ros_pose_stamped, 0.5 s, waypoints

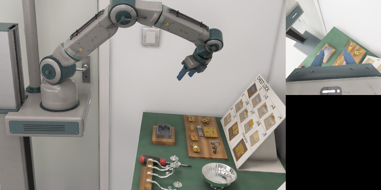R 585 29 299, -32 49 -81, 81 59 4, 56. Base. Camera 328 -1328 779, 6 92 -39, 100 -4 4
pose: {position: {x: 0.5851, y: 0.0286, z: 0.2986}, orientation: {x: -0.424, y: -0.851, z: -0.157, w: 0.266}}
gripper: {position: 0.0563}
base: {forward: 0.0000, left: 0.0000, turn_left: 0.000}

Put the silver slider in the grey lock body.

pose: {position: {x: 0.6776, y: 0.0818, z: 0.1924}, orientation: {x: -0.137, y: -0.987, z: -0.018, w: 0.083}}
gripper: {position: 0.0412}
base: {forward: -0.0002, left: 0.0000, turn_left: 0.000}
